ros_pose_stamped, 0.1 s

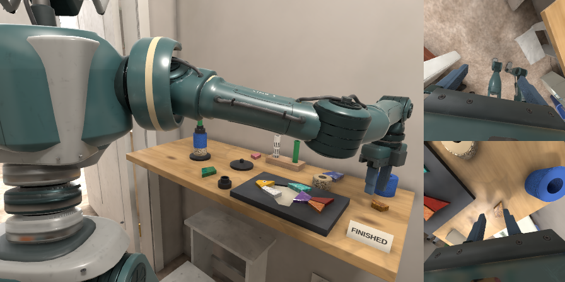R 180 -736 59, 0 0 -100, 49 -87 0, 39. L 340 220 172, 0 0 -100, 4 -100 0, 110. Base. Camera -443 -354 357, 96 8 -28, 9 -100 1
right_pose: {position: {x: 0.1801, y: -0.7362, z: 0.0586}, orientation: {x: -0.967, y: -0.254, z: -0.001, w: 0.002}}
right_gripper: {position: 0.0387}
left_pose: {position: {x: 0.3398, y: 0.2199, z: 0.1723}, orientation: {x: -1.000, y: -0.021, z: 0.000, w: 0.002}}
left_gripper: {position: 0.1100}
base: {forward: 0.0000, left: 0.0000, turn_left: 0.000}

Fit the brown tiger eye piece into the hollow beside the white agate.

right_pose: {position: {x: 0.1768, y: -0.7472, z: 0.0545}, orientation: {x: -0.967, y: -0.254, z: 0.001, w: -0.001}}
left_pose: {position: {x: 0.3398, y: 0.2200, z: 0.1722}, orientation: {x: -1.000, y: -0.021, z: 0.000, w: 0.002}}
